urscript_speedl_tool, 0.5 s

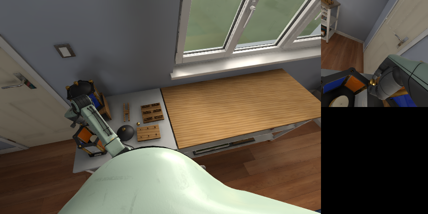R -496 729 387, 0 100 0, -95 0 30, 9, tips 19 37 148, 21 76 150, 8 54 76, -13 51 67. Base. Camera 1667, 0 82 57, 100 0 0

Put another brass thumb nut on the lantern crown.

speedl(in_tool([0.000, 0.001, 0.013, 0.00, 0.00, 0.00]), a=5)
rq_move(255)
set_thumb([-0.001, -0.012, 0.002])
set_index([-0.001, 0.011, 0.002])
set_middle([0.000, 0.001, 0.003])
set_ring([0.000, -0.001, 0.003])
set_base([0.000, 0.000, 0.000])
